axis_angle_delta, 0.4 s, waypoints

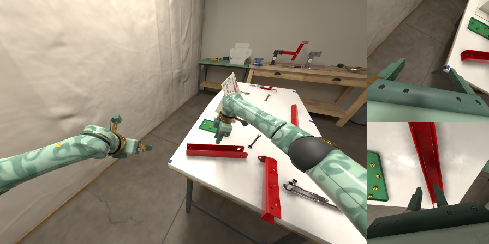R 645 -175 97, 1 14 -99, -100 7 0, 30. L 543 199 150, 66 -14 -74, -20 -98 1, 110. Base. Head 0 35. Camera 179 0 531, 82 0 -57, 0 -100 0

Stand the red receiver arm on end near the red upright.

right position: 0.6 0.3 -7.1; rotation: 0.02 0.05 1.00 0.5
base: 0.0 0.0 0.0
